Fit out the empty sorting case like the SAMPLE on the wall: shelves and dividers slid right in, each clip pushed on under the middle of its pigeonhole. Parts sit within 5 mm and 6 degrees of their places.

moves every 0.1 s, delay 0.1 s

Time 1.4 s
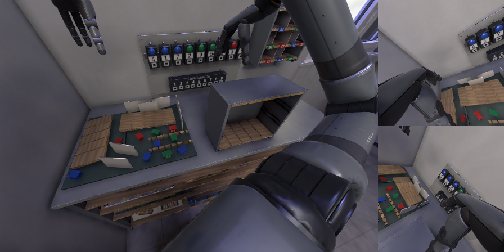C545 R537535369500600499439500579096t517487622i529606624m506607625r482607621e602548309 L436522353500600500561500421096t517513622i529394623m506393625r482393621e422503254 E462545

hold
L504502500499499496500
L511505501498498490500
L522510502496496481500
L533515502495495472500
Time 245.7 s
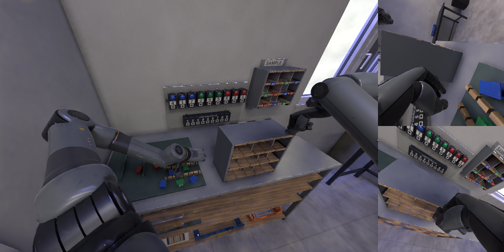C533 R605577349498598479506521598000t538563602i525542565m506540565r487537559e595556252 L513637375505581559401511492012t517468623i525439624m506439625r487459567e417550324 E544533

R499500500e509477491
Re506477493
Re504473492
Re502473492
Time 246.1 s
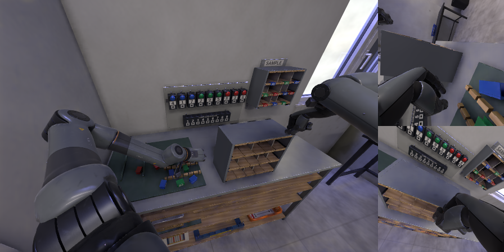C533 R604577349498598479506521598000t538563602i525542565m506540565r487537559e599546248 L513637375504581559401511492012t517468623i525439624m506439625r487459567e416550324 E544533

R500499499500500501500e499475494
Re495473497
R500500500e493475498
Re492477499 L500499500
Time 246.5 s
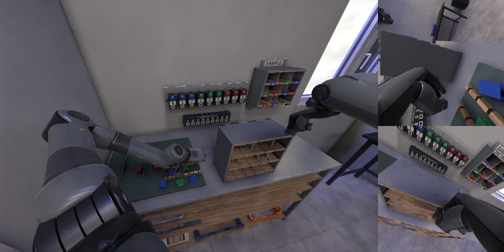C533 R604577349497598479506521597000t538563602i525542565m506540565r487537559e598534246 L513637375504581559401511492012t517468623i525439624m506439625r487459567e416550324 E544533

hold
hold
hold
hold
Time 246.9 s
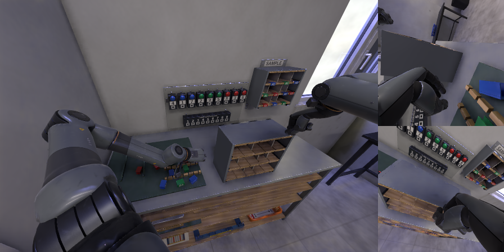C533 R605577349497598479506521598000t538563602i525542565m506540565r487537559e596528246 L513637375505581559401511492012t517468623i525439624m506439625r487459567e417550324 E544533

B501500503
B508500514
B519501532
R500502503 L500502502 B527501548
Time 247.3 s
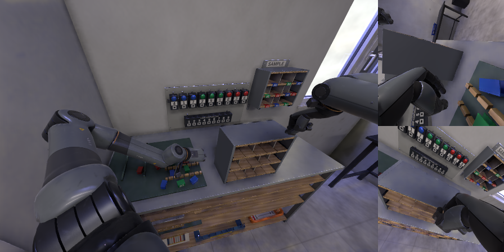C533 R605576349497598479506521598000t538563602i525542565m506540565r487537559e596529245 L513636375505580559401512492012t517468623i525439624m506439625r487459567e418550326 E544533

R500504507 L500503505 B530501552
L499502504 B526501543
R499499499 B517501528
L499497496
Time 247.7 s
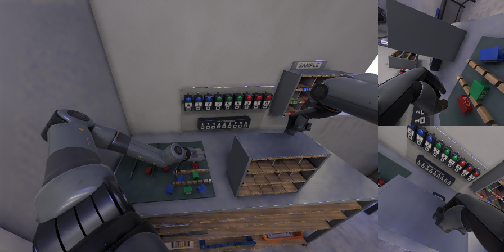C533 R604578349497598478506522597000t538563602i525542565m506540565r487537559e595528242 L512638374504581558401511492012t517468623i525439624m506439625r487459567e416549322 E544533

R500495491 L500496493
R501496493
L501499499
hold
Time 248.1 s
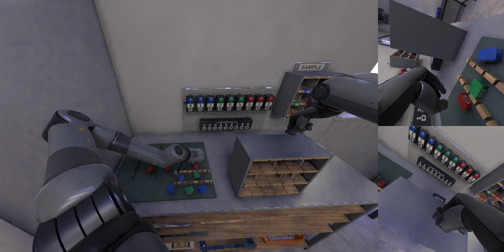C533 R605576349497598479506521598000t538563602i525542565m506540565r487537559e597529247 L513636375505580559401512492012t517468623i525439624m506439625r487459567e417550326 E544533

hold
hold
hold
hold
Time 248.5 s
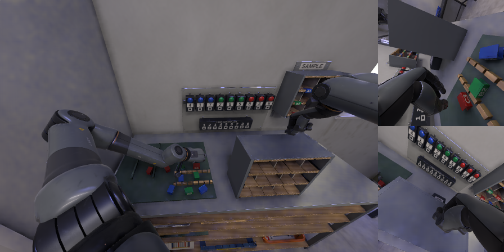C533 R605577349497598479506521598000t538563602i525542565m506540565r487537559e597529245 L513637375505581559401511492012t517468623i525439624m506439625r487459567e417550324 E544533

hold
E497503
E484512
E472521
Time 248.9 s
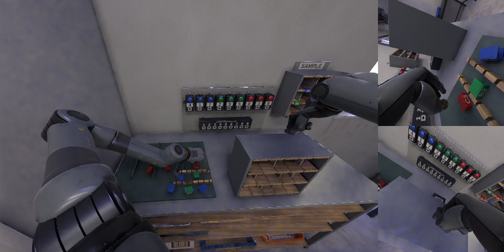C533 R604577349497598479506521598000t538563602i525542565m506540565r487537559e596528246 L511637375504581559401511491012t517468623i525439624m506439625r487459567e416550324 E543533

E470521
hold
hold
hold
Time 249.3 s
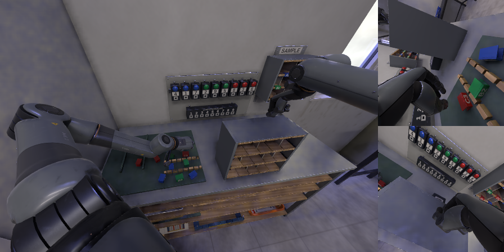C538 R590575361499598479495521598000t538563602i525542565m506540565r487537559e594527257 L495635376498581559403511480012t517468623i525439624m506439625r487459567e406548315 E537538

hold
hold
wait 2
Lt500502501i500497501m500500499
Lt500511502i501487503m500507493
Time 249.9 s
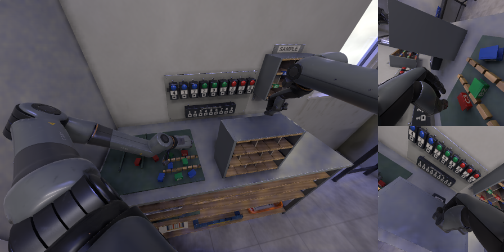C538 R589575361500598479494521598000t538563602i525542565m506540565r487537559e593527258 L495635376497581559403511480013t517468623i525438625m506439625r487459567e405548314 E537538

Lt500526503i503471503m500517476
Lt500536500i503464499m500515463
Lt500535496i503470496m500508465
Lm500501475
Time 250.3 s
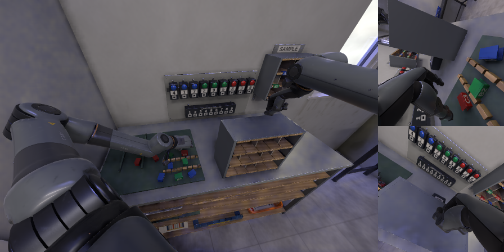C538 R589575361500598479494521598000t538563602i525542565m506540565r487537559e593527258 L495635376497581559403511480049t517497626i528406627m506456594r487459567e405548314 E537538

hold
Lm500500493
hold
R500502500 L500501500t500495501i499509501
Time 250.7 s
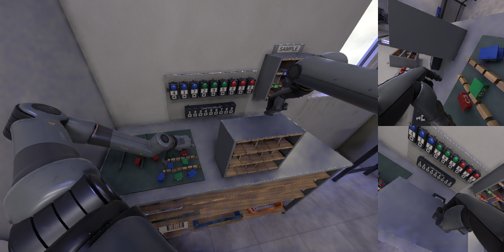C538 R589575361500598479494521598000t538563602i525542565m506540565r487537559e593527258 L495635376497581559403511480071t517513622i529395624m506456576r487459567e405548314 E537538

R500506500 L500503500t500490502i498515501
R500513500 L500506499t500488502i498514501
R500519501 L499510499t500486501i499512500
R500522502 L499512499t500489500i499511500
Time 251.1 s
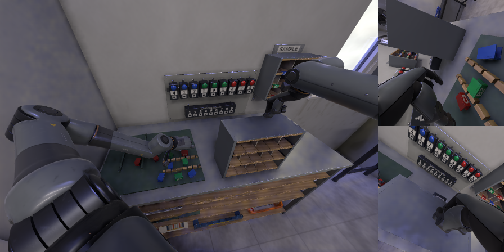C538 R589579361500598479494521598000t538563602i525542565m506540565r487537559e594528258 L495637376497581559403511480053t517502624i527410625m506456575r487459567e405549314 E537538

R500524501 L499512500t500490500i499504500
R500521501 L499511499499500500500t500492500i500504500
R501516500 L500508499t500497500i499505500
R500512499 L500504500t500501500i500502500
